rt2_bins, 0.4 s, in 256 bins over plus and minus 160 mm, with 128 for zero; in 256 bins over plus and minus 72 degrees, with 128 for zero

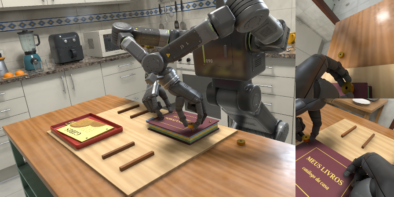R 431 -2 56, -13 45 -88, 96 28 0, 33, tips 16 14 124, 15 80 125, 6 44 74, -10 40 66, -21 39 60. L 480 164 70, 0 0 -100, 47 -88 0, 17, tips 15 -31 123, 24 -64 125, 6 -63 124, -10 -43 55, -22 -42 51. Base. Camera 1058 671 395, -61 -74 -29, -75 65 -12

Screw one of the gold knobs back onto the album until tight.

0 128 128 128 128 128 128 168 127 128 128 127 128 129 128 128 128 128 128 128 128 128 128 128 129 127 128 128 128 249 128 128 128 128 128 128 128 128 128 128 128 128 128 128 128 128 128 128
